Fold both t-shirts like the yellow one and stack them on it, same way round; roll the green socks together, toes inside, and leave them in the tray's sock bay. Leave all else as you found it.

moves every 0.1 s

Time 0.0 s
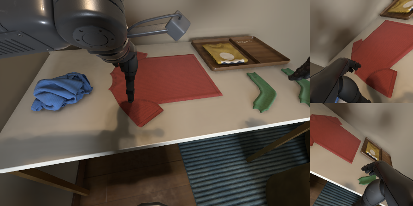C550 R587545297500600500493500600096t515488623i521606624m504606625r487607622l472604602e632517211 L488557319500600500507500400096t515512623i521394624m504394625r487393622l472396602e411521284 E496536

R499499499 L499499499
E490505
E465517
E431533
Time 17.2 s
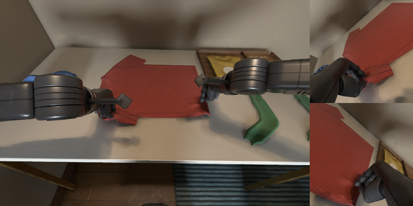C550 R554594337500600500499500600000t514550616i524550625m504549623r488551622l472552609e622519270 L467590315500600500500500400000t518455622i523442626m504449623r488451622l473449609e395543275 E500536

Rt496489503
R502501499t496482503i503513503m499510502r500508500l500507500
R502500497t496481504i503514503
R502498496t496481504i502513502m499511502r500508500l500509500
R502498495t499490502i501510502m501508501r500507500l500507500
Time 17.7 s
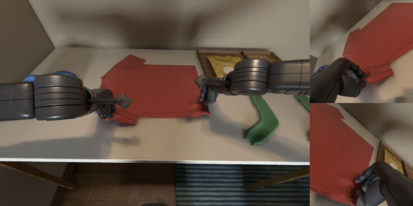C550 R553593336500600500499500600012t511532619i526559628m503558625r488559622l472560609e622519269 L467590315500600500500500400000t518455622i523442626m504449623r488451622l473449609e395543275 E500536

R501498495t501495502i499507501m501505500l500506500
R501499494t502493502i499511501m501508500r500509500l501508500
R501499493t502498502i499505499m500503500r500504500l500505500
R502499493t502494501i499510499m500508500r500508500l500508500
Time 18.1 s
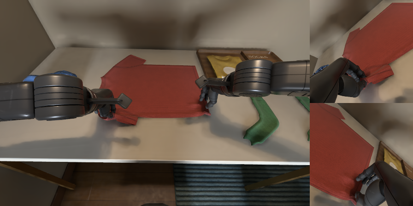C550 R553593334500600500499500600027t512525622i524567629m504566625r488567622l473569609e623518268 L467590315500600500500500400000t518455622i523442626m504449623r488451622l473449609e395543275 E500536

R502500494t502500501i498502498m500502500r500501500l500502500
R501501494t501495501i498507499m500506500r500506500l500506500
R501502493t501498501i498502498m500502500r500502500l500503500
R502502493t501493501i499507499m500508500r500508500l500508500
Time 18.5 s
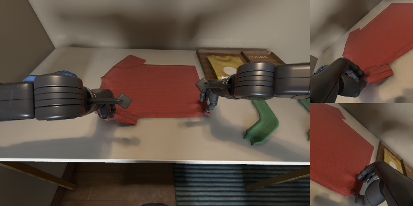C550 R553593331500600500499500600037t514521623i522573627m504572626r488572622l472575610e624518268 L467590315500600500500500400000t518455622i523442626m504449623r488451622l473449609e395543275 E500536

R502503494t501498501i500502499m500503500r500503500l500503500
R502504494t501494501i499506499m500507500r500507500l500507500
R501505495t501498501i499502499m500502500r500503500l500502500
R502505495t500494501i499505500m500505500r500506500l500505499
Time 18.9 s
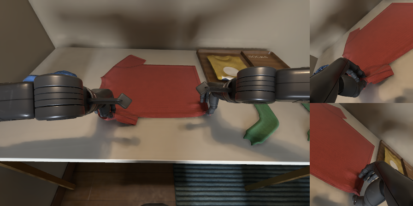C550 R553594329500600500499500600048t515515624i521578625m504578626r488579622l472581610e624518267 L467590315500600500500500400000t518455622i523442626m504449623r488451622l473449609e395543275 E500536

R502505495t500497500i500503500r500502500l500502499
R502505496t500497500i500503500m500503500r500503500l500503500
R502506497
R502506499
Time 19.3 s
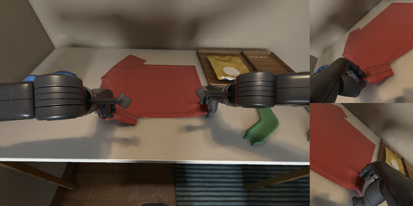C550 R553596327500600500499500600055t515512625i521582625m504582626r488582622l472584609e624519267 L467590315500600500500500400000t518455622i523442626m504449623r488451622l473449609e395543275 E500536

R502507499
R502508500
R502509500
R502510500
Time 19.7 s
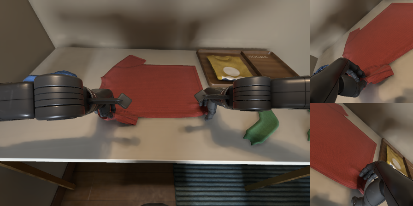C550 R553598327500600500499500600055t515512625i521582625m504582626r488583622l472584609e624520268 L467590315500600500500500400000t518455622i523442626m504449623r488451622l473449609e395543275 E500536

R502509500
R502508500
R502507500
hold
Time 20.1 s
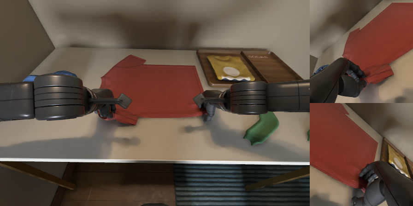C550 R553601327500600500499500600055t515512625i521582625m504581625r488583622l472584609e624522270 L467590315500600500500500400000t518455622i523442626m504449623r488451622l473449609e395543275 E500536

Rm500501500
hold
Ri500501500m500502500
hold
Rt500502500i500499500m500499501r500498500l501499500
R502502500t500504500i500498500r500494500l501494500
R502502501t500501500i500499500r500499500l500499500
